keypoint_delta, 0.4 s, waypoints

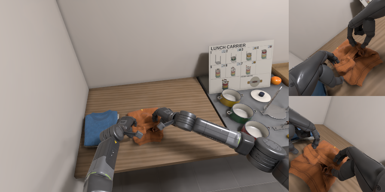R 36 709 530, -29 95 13, -38 -24 89, 22, tips 15 28 124, 24 65 125, 6 65 125, -10 40 66, -22 39 59. L -90 715 491, 16 97 19, -13 21 -97, 45, tips 15 -16 124, 24 -77 126, 6 -77 125, -10 -40 66, -21 -39 59. Base. Camera 764, -3 69 72, 100 4 0

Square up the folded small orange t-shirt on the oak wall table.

R500500500502501496498499504t500500501i500500500m500500500r500500500l500500499 L502493490500500496501499504t500500500i500500500m500499500r500500499l500500500
